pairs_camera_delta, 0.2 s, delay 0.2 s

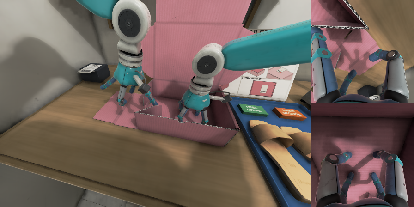R 132 55 397, 0 75 66, -84 35 -41, 66, tips 0 -40 123, 41 0 123, 0 39 123, -39 0 123. L -94 -20 359, -23 69 68, -22 64 -73, 43, tips 0 28 111, 97 0 108, 0 -28 111, -92 0 112. Base. Head 12 41. Camera 318, 0 -75 -66

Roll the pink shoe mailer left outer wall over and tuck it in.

R: position x=+0 y=+13 z=+9 rotation rx=-0.1 ry=+0.1 rz=-0.2 grip=+5 thumb thumb_x=+0 thumb_y=+0 thumb_z=+0 index index_x=-7 index_y=+0 index_z=+1 middle middle_x=+0 middle_y=+4 middle_z=+1 ring ring_x=-10 ring_y=+0 ring_z=+1 | L: position x=-22 y=-29 z=-7 rotation rx=-1.4 ry=+17.9 rz=+9.5 grip=-1 thumb thumb_x=+0 thumb_y=+0 thumb_z=+0 index index_x=+0 index_y=+0 index_z=-1 middle middle_x=+0 middle_y=+0 middle_z=+0 ring ring_x=-4 ring_y=+0 ring_z=-3
